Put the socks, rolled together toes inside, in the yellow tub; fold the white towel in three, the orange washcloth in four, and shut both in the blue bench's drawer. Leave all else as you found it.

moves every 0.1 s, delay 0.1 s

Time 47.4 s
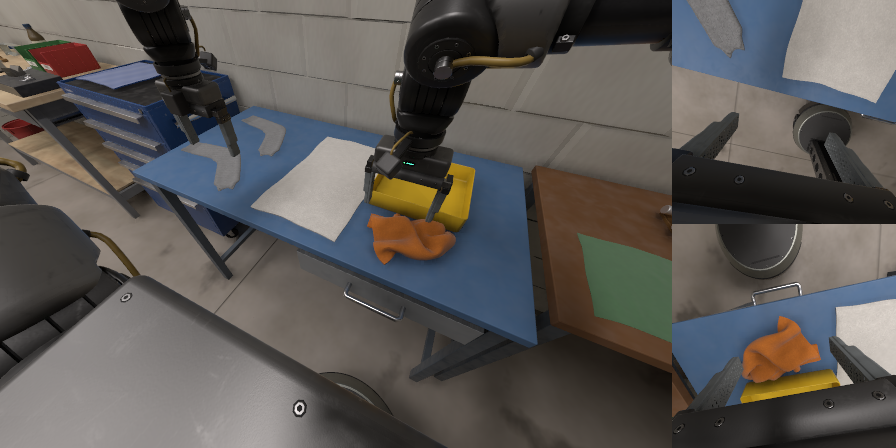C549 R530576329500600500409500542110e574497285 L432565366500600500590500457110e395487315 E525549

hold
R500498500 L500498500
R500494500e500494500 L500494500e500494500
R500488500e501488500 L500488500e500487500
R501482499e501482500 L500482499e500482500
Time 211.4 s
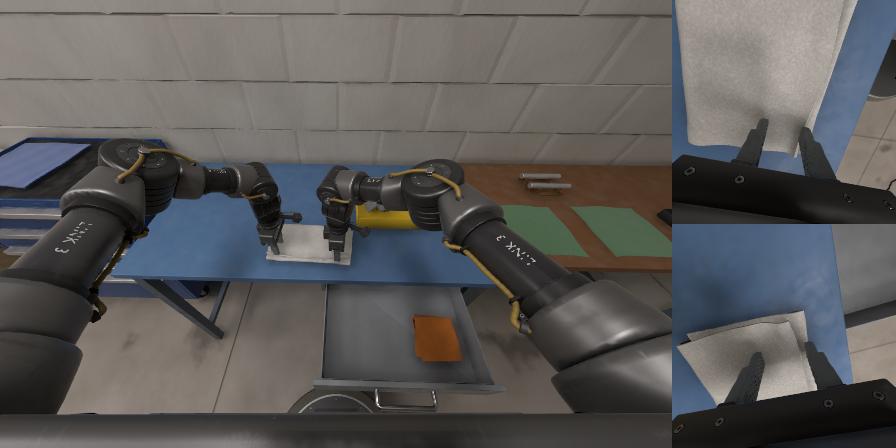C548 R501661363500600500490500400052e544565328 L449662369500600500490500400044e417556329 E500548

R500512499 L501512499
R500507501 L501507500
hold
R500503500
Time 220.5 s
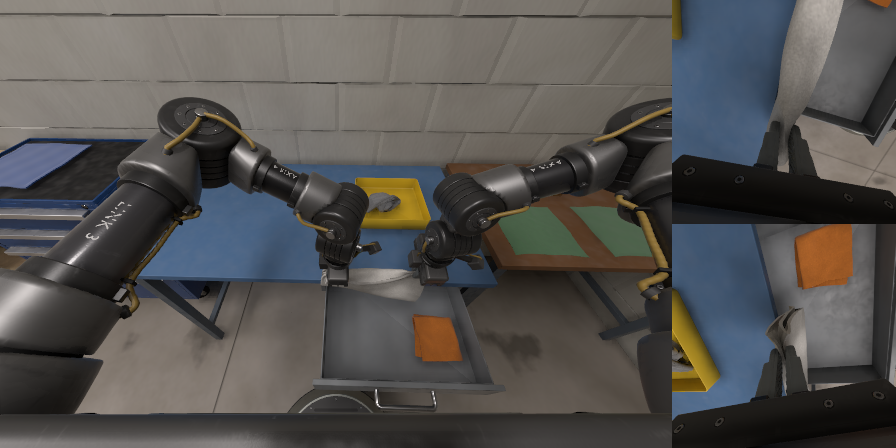C548 R554634328500598521498521402007e606538321 L501639330500598521498521402012e450541329 E500548

hold
hold
hold
hold
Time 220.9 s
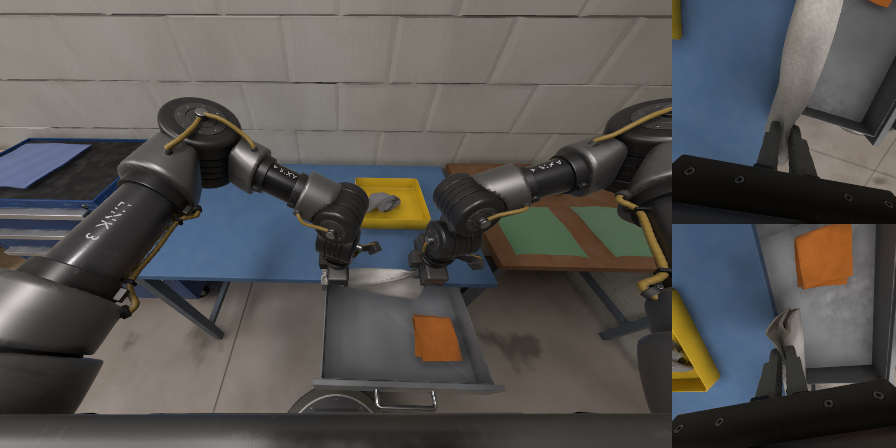C548 R554634328500598521498521402007e607538321 L501639330500598521498521402012e451541329 E500548

hold
hold
R507516502506500500500 L507516498503500500500
R514533504511500499500 L513533497504500500500
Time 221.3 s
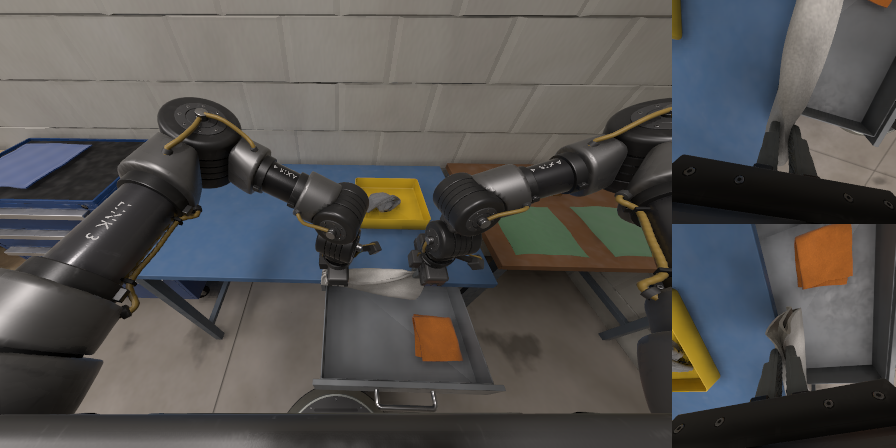C548 R554634328500598521498521402007e606538321 L501639330500598521498521402012e450541329 E500548

R515541504512500500500 L515541497505500500500
R513542504511500500500 L512541498505500500500
R507544503509500500500e505544494 L507544499506500499500
R502545501508500500500e504544494 L502545500506500499500e505544493
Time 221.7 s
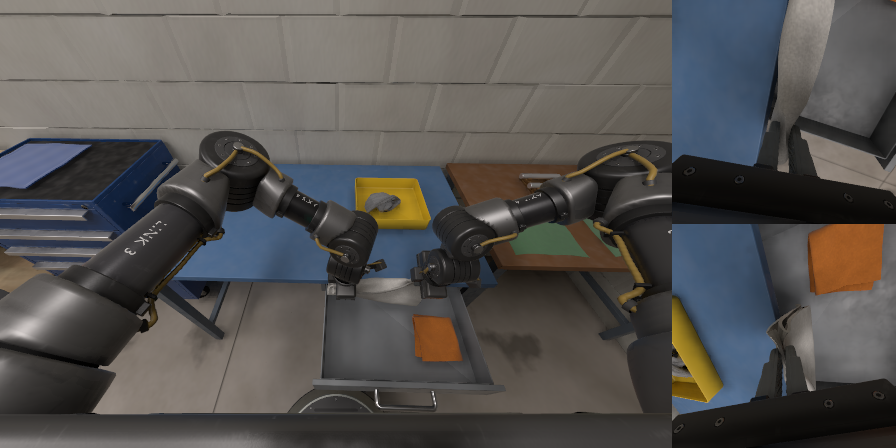C548 R559650329501594535497535406007e610554320 L506655328500597526498526403012e458555328 E500548

R499545500506500500500 L499544500506500499500e500547493
R499544498504500500500 L498543499505500500500e495549491
R500539490500499500500 L499537494501500500500e495540491
R500533482495499500500 L500530488498500500500e493533492
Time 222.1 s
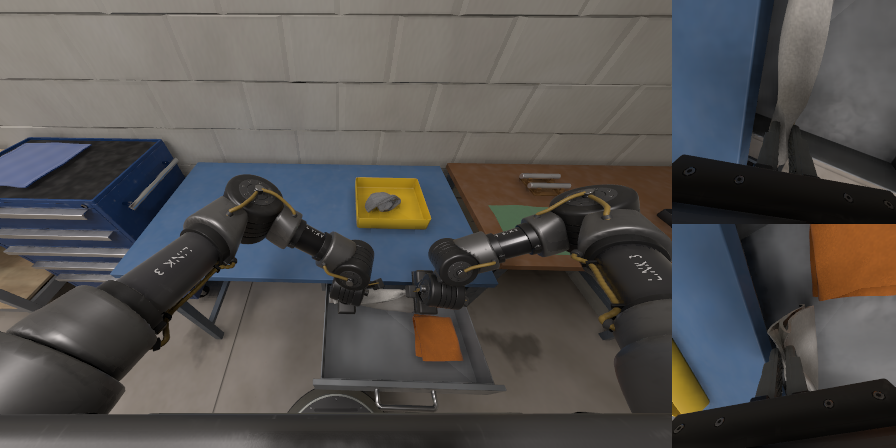C548 R560669329501591542498542409007e612572316 L508674329501594533498533406012e460574325 E500548

R500529477491500501500 L499526484496500500500e492530492
R499527476490500501500 L498524483495500500500e494525492
R499527475490500500500 L499524484495500500500
R499525477490500500500 L500522484495500500500
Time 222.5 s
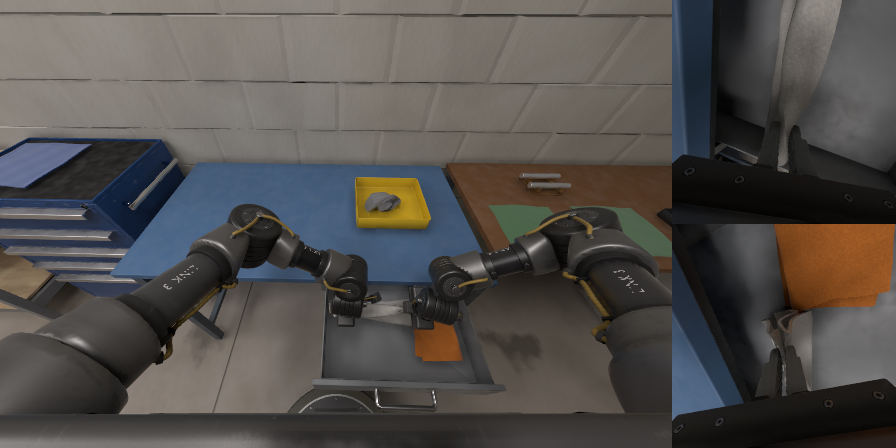C548 R560682321500595532498532405007e612581313 L507686323500596528498528404012e457587321 E500548

R500523477491500500500 L500520483494500500500
R499519478491500500500 L499516482492500500500
R499517479492500500500 L499514483492500500500
R499515480492500501500 L499513482492500500500
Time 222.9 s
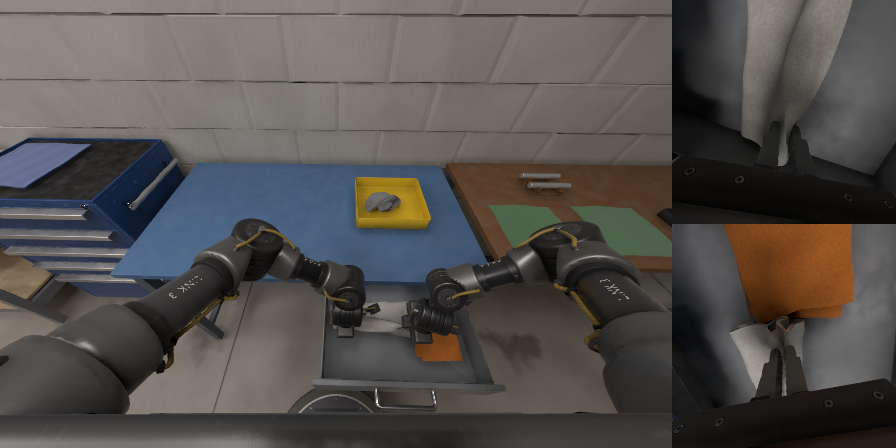C548 R559692311501598519498519402007e610587312 L507694316500598519498519402012e457593318 E500548

R499515480491500501500 L499513482492500500500
R500515480491500500500e501515491 L500513482491500500500
R500516479492500500500 L500513483491500500500
R500515481493500500500 L499511484492500500500
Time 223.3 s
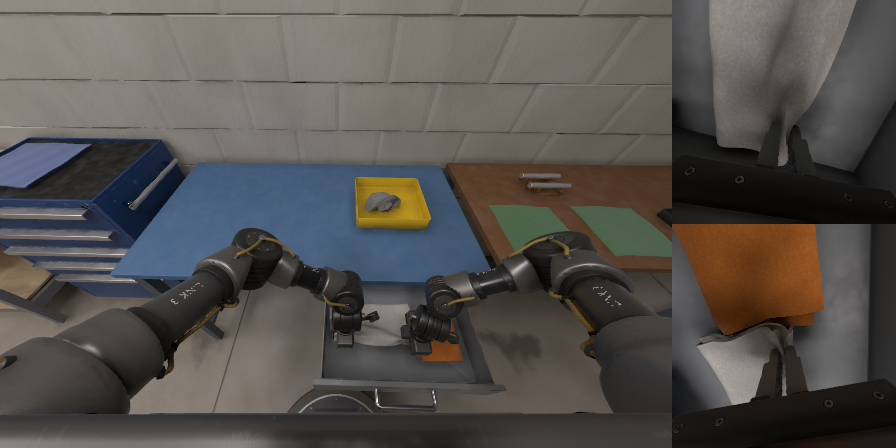C548 R559699302500600507498507400006e610593309 L507700308500600508498508400012e456598316 E500548

R499509488495500500500 L499507489495500500500
hold
hold
hold
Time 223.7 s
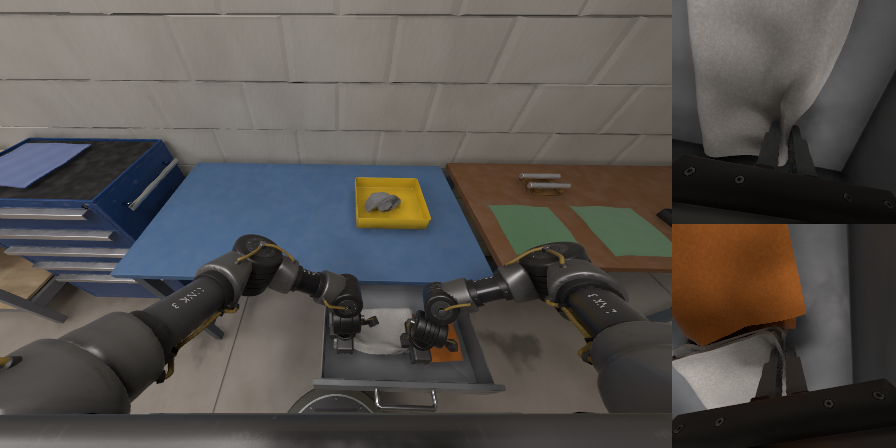C548 R559703297500600501498501400006e609597307 L507704304500600501498501400012e456601314 E500548

hold
R500500499499500500540 L500500499499500500540
R500500499500500500540 L500500498500500500540
R500500499500500500540 L500501498500500500540
R500500498500500500540 L500501497499500500536
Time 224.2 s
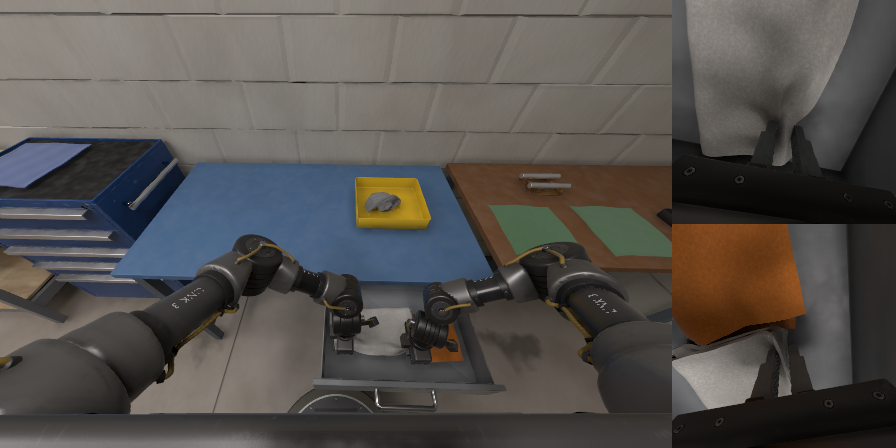C548 R559703297500600501498501400021e609596307 L507703303500600501498501400027e456601314 E500548

R500500498500500500528 L500500498
R500499498499500500500 L500499497
R500497497498500500500 L500496495
R500494496497500500500 L500494492
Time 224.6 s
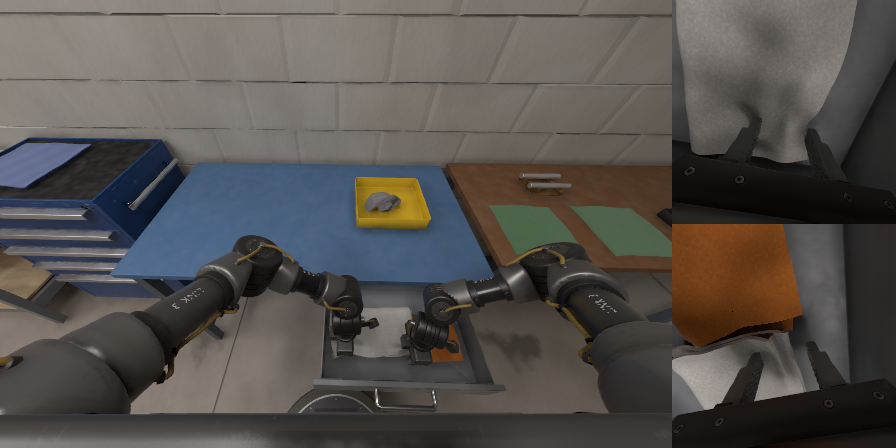C548 R559703296500600500498500400056e610597307 L507703302500600500498500400056e456601314 E500548

R500492495497500500500 L499492491e503496502
R500489496498500500500 L500490490
R501478500501500500500 L500478495
R501466504505500500500 L500466501
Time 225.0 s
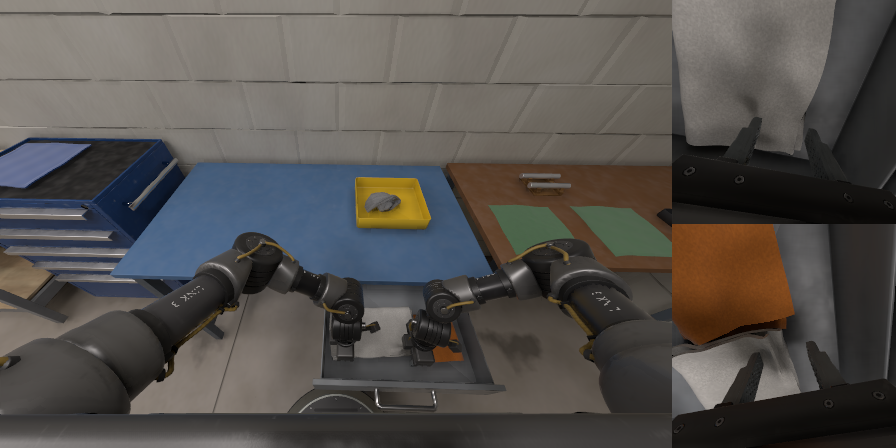C548 R559699294500600497498497400056e610595308 L507699298500600500498500400056e456600315 E500548

R502458506507500500500 L500458505
R503457505508500500500e503473511 L498456506
R504463500510500501500e504480507 L490460507e493468516
R506473493511499502500 L479468508e487464517
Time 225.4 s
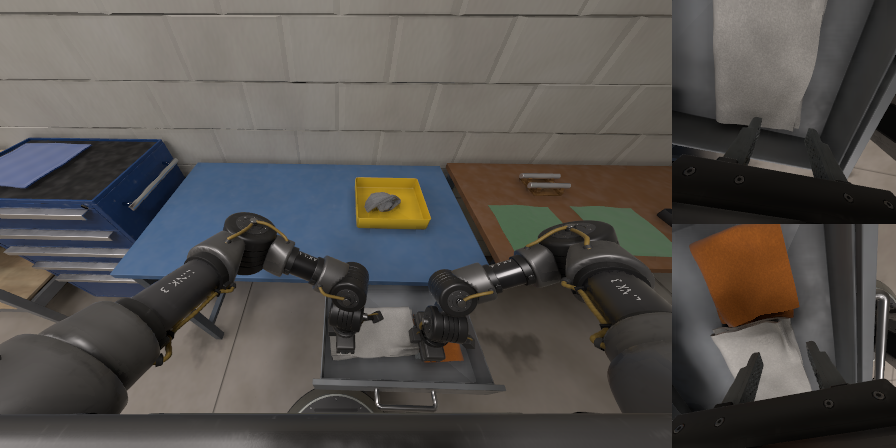C548 R560681296499600508498508400056e613585311 L506681300501600500498500400056e455590320 E500548

R508484484511497504500 L466478509e474470515
R508492477511496505500 L459485510500500500500
R506497479509497504500 L466492507
R505498487506499503500e536518454 L479495505
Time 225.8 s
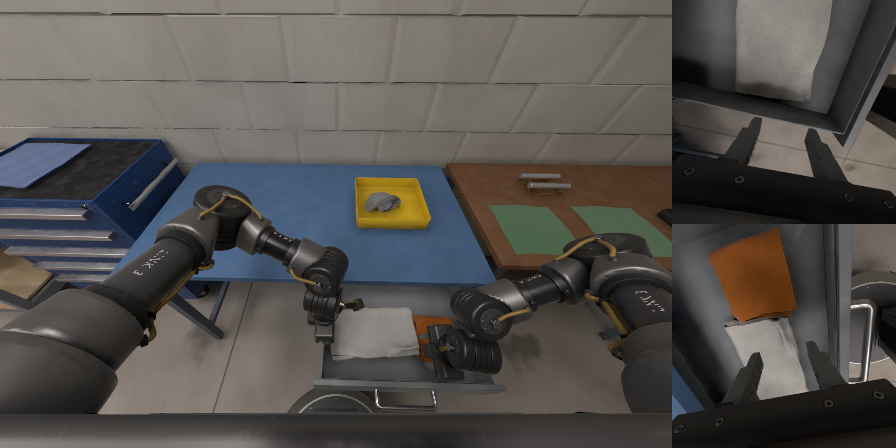C548 R563675289493597523501523403056e622586304 L491673304500600500498500400056e444578327 E500548

R502500490504499503500e536517447 L486497504
R502500491504499503500e536515439 L486497504
R500498491504499503500e532515433 L485496503
R498497491504498503500e528515427 L485496503
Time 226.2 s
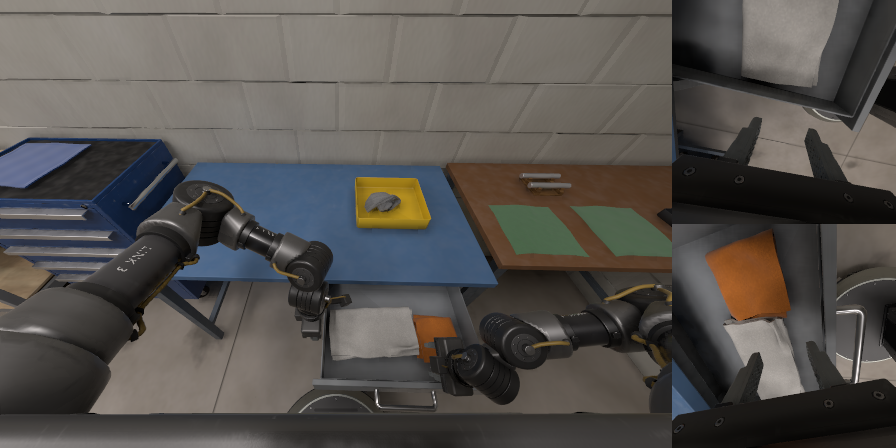C548 R564675285489595529501530404056e636593283 L485671305500600500498500400056e435576327 E500548

R502497493505498502500e523511424 L485496503
R504496495505499502500e515510428 L485497503
R507496496505499502500e508509435 L485497503
R506498495505499502500e503507446 L485497503
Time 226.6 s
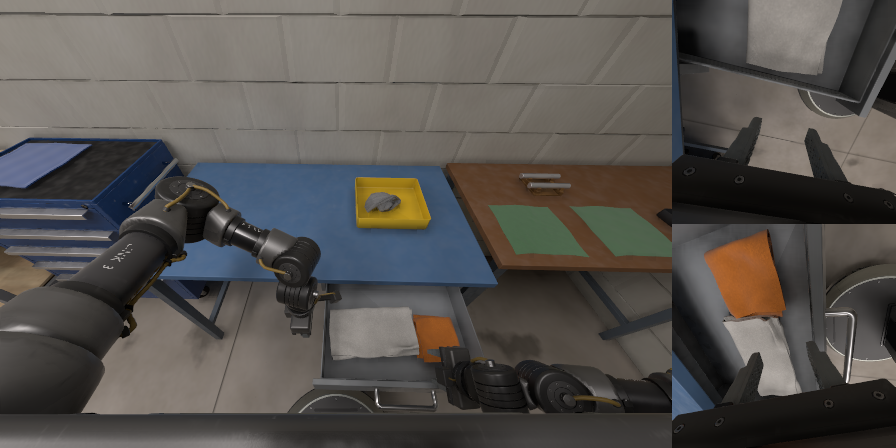C548 R565674281486593534502535406056e646598254 L478669307500600500498500400056e428574328 E500548

R506498494506499502500e500505456 L484496504
R505498494506499502500 L484496504
R505499492506499502500 L483496504
R506498485508498504500 L472494507
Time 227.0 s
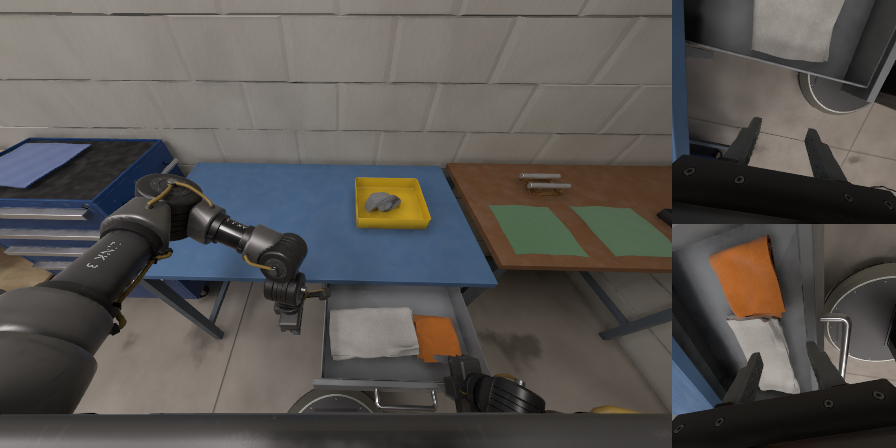C548 R568673278482590540503541409056e647600236 L472668308500600500498500400056e421572328 E500548

R509497479511497505500 L461491509
R508497484509498503500 L470493506
R503498493 L488497502
hold
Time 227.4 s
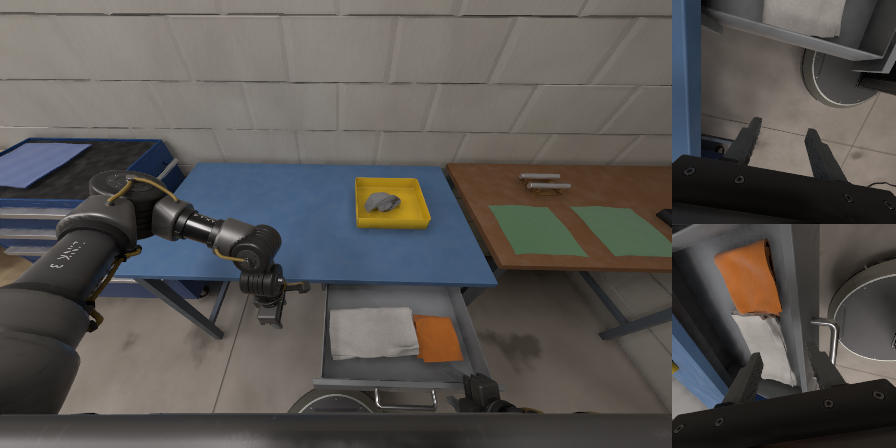C548 R571672271477584549504551414056e648596224 L460665311501600500498500400056e408568326 E500548

hold
hold
L499500499
R497500499 L498500499
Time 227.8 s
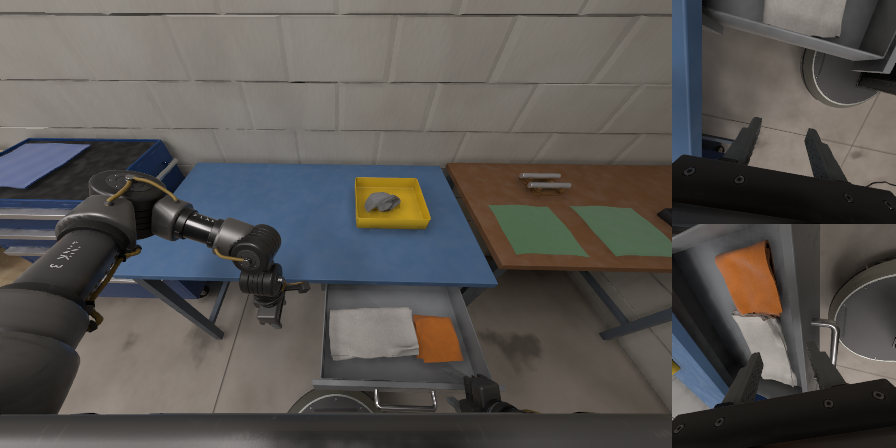C548 R571672271477584549503551414056e647596223 L459665311500600500498500400056e407568325 E500548

R497500500 L497500499
hold
hold
hold
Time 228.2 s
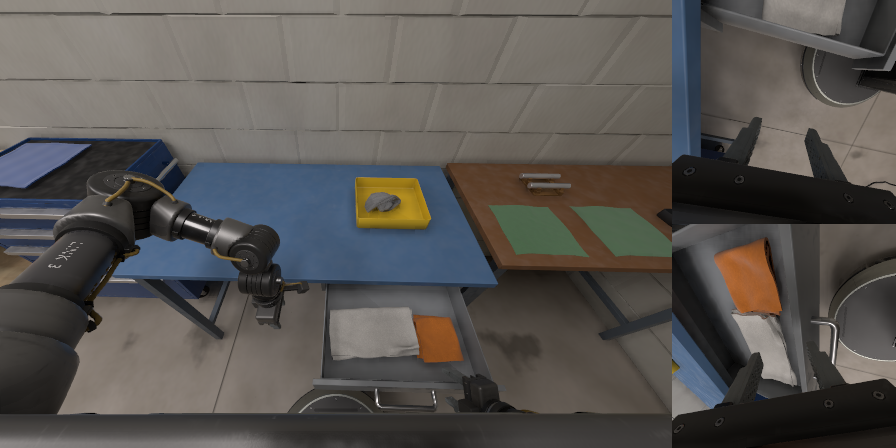C548 R570672271477584549503551414056e647596222 L459665311500600500498500400056e406568325 E500548

L500500500
R495502496502499501488
R482508485507498503500
R471514473512498505500
R466516468515497505500
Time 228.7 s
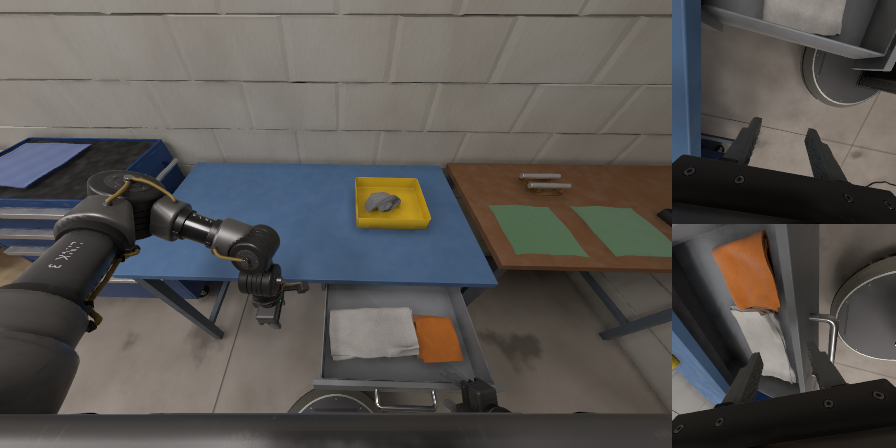C548 R567674268474581552503555417055e645599218 L459665311500600500498500400056e406568325 E500548

R466516469515497505500e471523468
R467520472515497506500
R471523478515497506500 L500501501
R478526487515496506500
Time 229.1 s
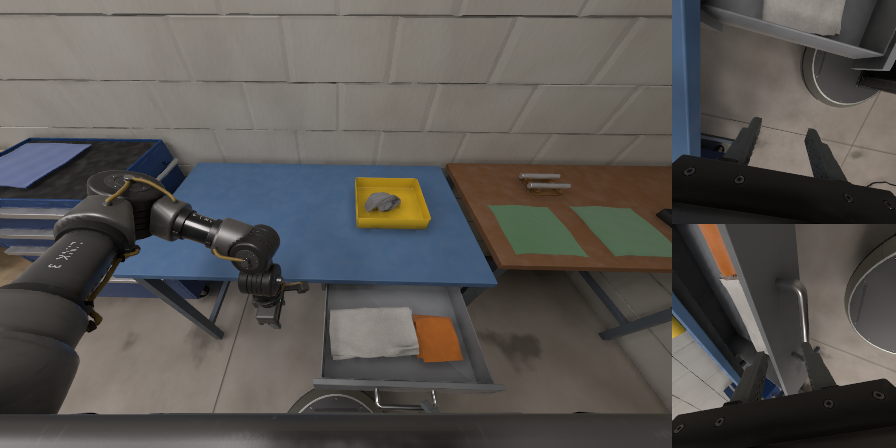C548 R553681256466565568501572431044e632610204 L459665311500600500498500400056e407568325 E500548

R485526497513497505500
R493520508507498503500
R499514515
R501512518
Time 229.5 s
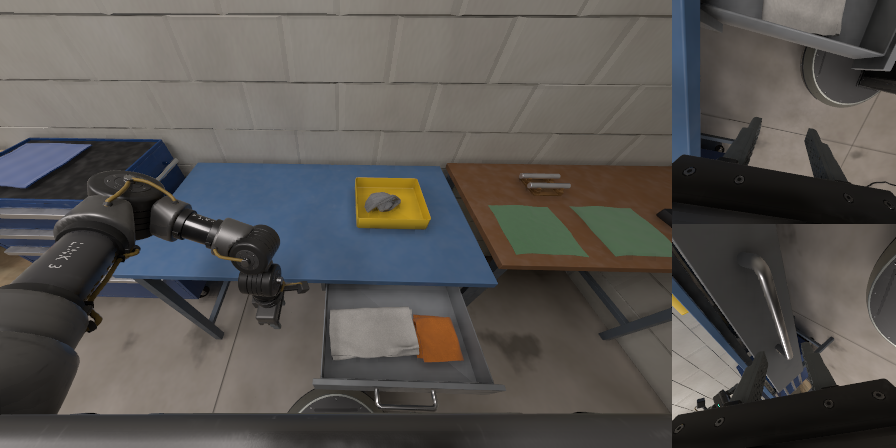C548 R546692254459549577499584445044e622618201 L459665311500600500498500400056e406568325 E500548

R501512518
R500512517
R500510515
R500505509
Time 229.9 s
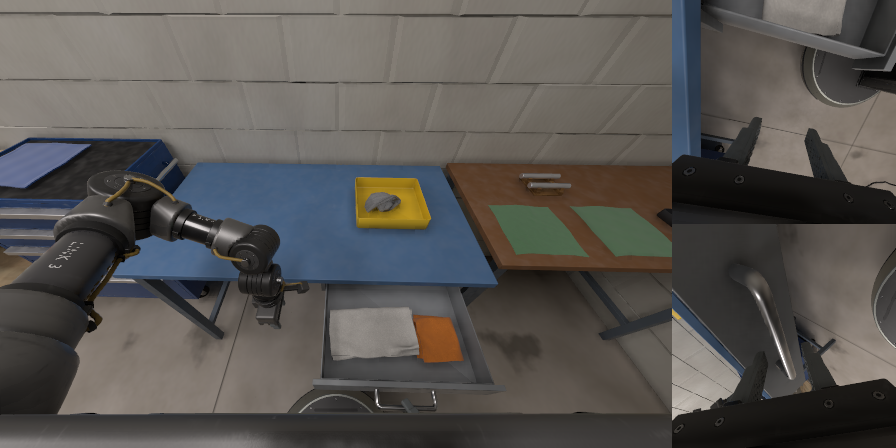C548 R546697261458549576498584445044e621621205 L459665311500600500498500400056e406568325 E500548

R501501503
hold
hold
hold
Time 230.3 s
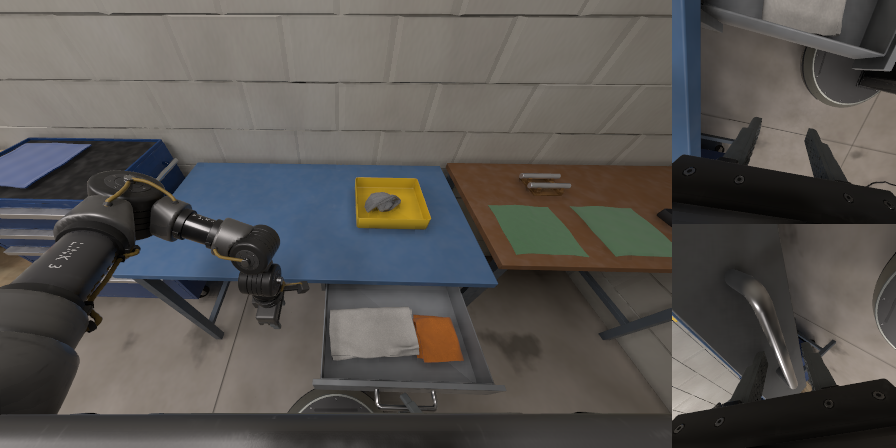C548 R546698263458550576499583445044e620622206 L459665311500600500498500400056e406568325 E500548

hold
hold
R501500500
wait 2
R500500500500500500460
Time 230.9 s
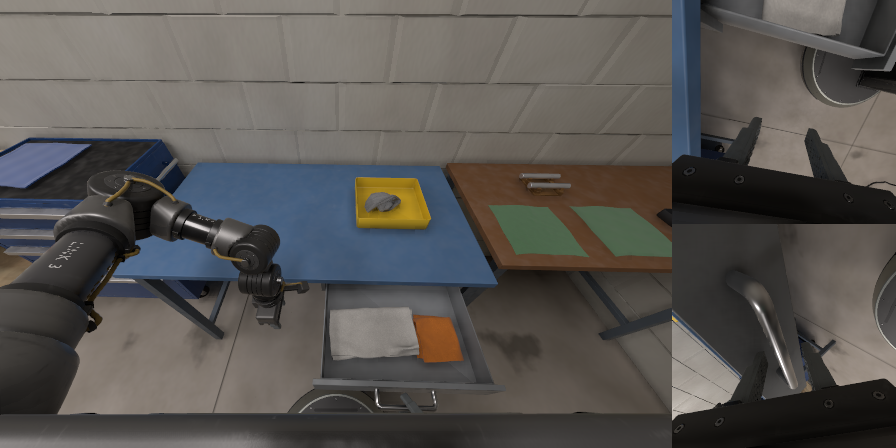C548 R546698263458550576499583445044e621622206 L459665311500600500498500400056e406568325 E500548

R500500500500500500460
R500500500500500500460
hold
hold
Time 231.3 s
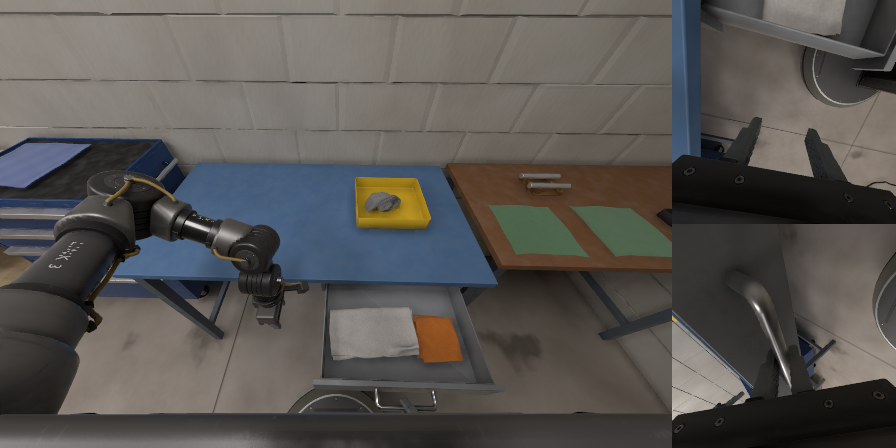C548 R546698263458550576499583445014e621622206 L459665311500600500498500400056e406568325 E500548

hold
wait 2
R500500521
R501500543
R501500557
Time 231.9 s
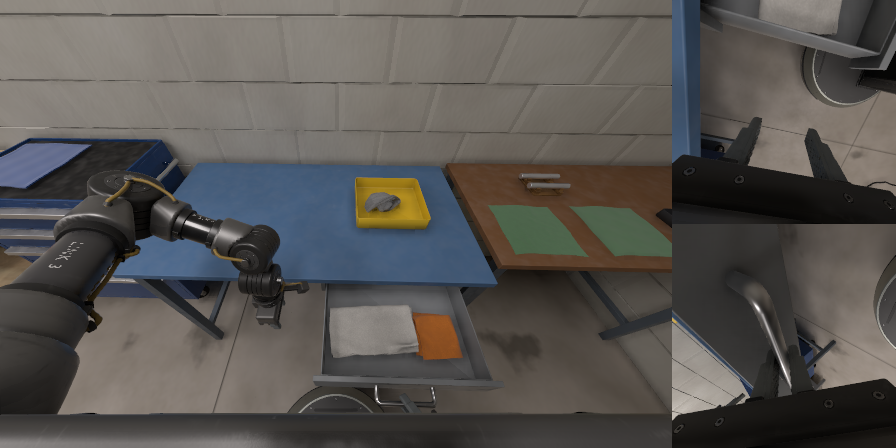C548 R546698269458550576499583445014e621622208 L459665311500600500498500400056e406568326 E500548

R501499557
R501499555e502507533
R501499554e501507534
R501499553e499506532
